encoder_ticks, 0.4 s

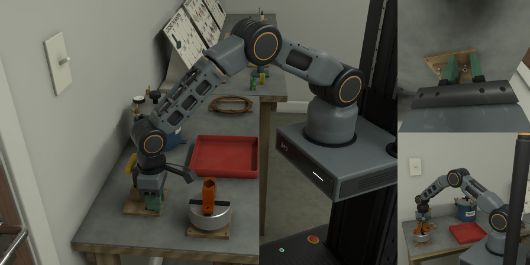R joints -4 53 76 0 51 33, 614 37 32, 0 -1 -100, 48 88 -1, 26. Torso joints 478. Base. Camera 783 845 679, -30 -82 -48, -93 36 -4
2003,2649,2912,2043,2632,2421,26,478,0,0,2048

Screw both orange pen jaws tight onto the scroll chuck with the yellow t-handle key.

2004,2650,2914,2046,2630,2418,0,478,0,0,2048
